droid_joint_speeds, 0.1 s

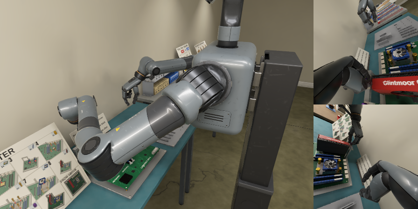R joints 27 71 -39 124 63 -52 12, 534 -184 209, 0 0 -100, 74 67 0, 7, tips 16 30 124, 25 63 125, 6 44 74, -13 40 67. L joints 40 49 -47 99 73 -56 -18, 590 109 150, 0 0 -100, -46 89 0, 0, tips 23 -40 123, 25 -59 125, 6 -52 123, -13 -42 57. Torso joints 778. Base. Camera -32 741 702, 37 -83 -43, -91 -41 0

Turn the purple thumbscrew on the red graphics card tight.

[0.00, 0.00, 0.00, 0.01, -0.01, 0.00, 0.01, 0.92, 0.000, 0.000, 0.000, 0.000, 0.000, 0.000, 0.000, 0.000, 0.000, 0.000, 0.000, 0.000, 0.00, 0.01, 0.00, 0.01, 0.00, 0.00, 0.00, 0.97, -0.004, 0.017, 0.004, 0.001, -0.018, 0.003, 0.000, -0.010, 0.002, 0.000, 0.000, 0.000, 0.000, 0.000, 0.000, 0.00]
